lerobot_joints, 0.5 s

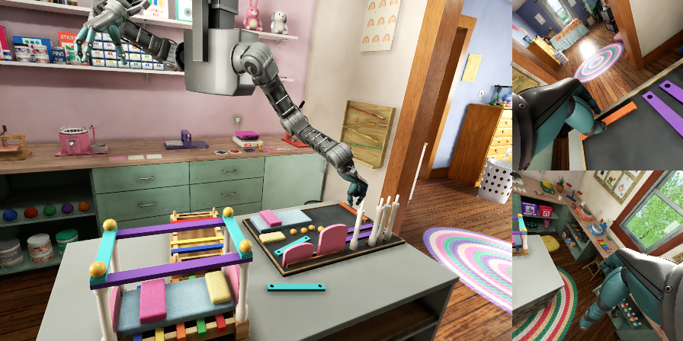R joints 112 15 -91 92 -105 86 -102, 544 49 517, 0 0 -100, 100 0 0, 96, tips 15 -12 123, 21 106 124, 4 106 125, -13 107 122. L joints -38 14 58 96 2 -88 97, -25 708 54, 1 0 -100, 85 -53 1, 9, tips 15 -30 125, 15 -63 125, 7 -44 74, -10 -40 66. Torso joints 605. Base. Camera 1006 909 507, -79 -51 -34, -56 82 6
{"right_j1.pos": 112.0, "right_j2.pos": 15.0, "right_j3.pos": -91.1, "right_j4.pos": 92.5, "right_j5.pos": -104.7, "right_j6.pos": 85.7, "right_j7.pos": -101.9, "right_grip.pos": 100, "right_thumb_x.pos": 14.9, "right_thumb_y.pos": -12.0, "right_thumb_z.pos": 123.1, "right_index_x.pos": 21.1, "right_index_y.pos": 105.6, "right_index_z.pos": 124.2, "right_middle_x.pos": 3.9, "right_middle_y.pos": 106.3, "right_middle_z.pos": 125.3, "right_ring_x.pos": -12.6, "right_ring_y.pos": 106.7, "right_ring_z.pos": 121.6, "left_j1.pos": -38.1, "left_j2.pos": 13.7, "left_j3.pos": 58.2, "left_j4.pos": 95.6, "left_j5.pos": 2.2, "left_j6.pos": -88.5, "left_j7.pos": 96.6, "left_grip.pos": 9, "left_thumb_x.pos": 15.4, "left_thumb_y.pos": -29.7, "left_thumb_z.pos": 124.8, "left_index_x.pos": 15.5, "left_index_y.pos": -63.3, "left_index_z.pos": 125.5, "left_middle_x.pos": 6.5, "left_middle_y.pos": -43.6, "left_middle_z.pos": 74.2, "left_ring_x.pos": -9.6, "left_ring_y.pos": -40.2, "left_ring_z.pos": 65.9, "t1.pos": 605.0, "forward.pos": 0.0, "left.pos": 0.0, "turn_left.pos": 0.0}

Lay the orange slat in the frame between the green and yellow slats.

{"right_j1.pos": 112.0, "right_j2.pos": 15.0, "right_j3.pos": -91.1, "right_j4.pos": 92.5, "right_j5.pos": -104.7, "right_j6.pos": 85.7, "right_j7.pos": -101.9, "right_grip.pos": 100, "right_thumb_x.pos": 14.9, "right_thumb_y.pos": -12.0, "right_thumb_z.pos": 123.1, "right_index_x.pos": 21.1, "right_index_y.pos": 105.6, "right_index_z.pos": 124.2, "right_middle_x.pos": 3.9, "right_middle_y.pos": 106.3, "right_middle_z.pos": 125.3, "right_ring_x.pos": -12.6, "right_ring_y.pos": 106.7, "right_ring_z.pos": 121.6, "left_j1.pos": -37.6, "left_j2.pos": 13.7, "left_j3.pos": 57.7, "left_j4.pos": 94.7, "left_j5.pos": 1.6, "left_j6.pos": -87.7, "left_j7.pos": 97.0, "left_grip.pos": 8, "left_thumb_x.pos": 15.5, "left_thumb_y.pos": -29.7, "left_thumb_z.pos": 124.8, "left_index_x.pos": 15.4, "left_index_y.pos": -63.1, "left_index_z.pos": 125.5, "left_middle_x.pos": 6.4, "left_middle_y.pos": -43.8, "left_middle_z.pos": 74.8, "left_ring_x.pos": -9.6, "left_ring_y.pos": -40.2, "left_ring_z.pos": 66.0, "t1.pos": 605.0, "forward.pos": 0.0, "left.pos": 0.0, "turn_left.pos": 0.0}
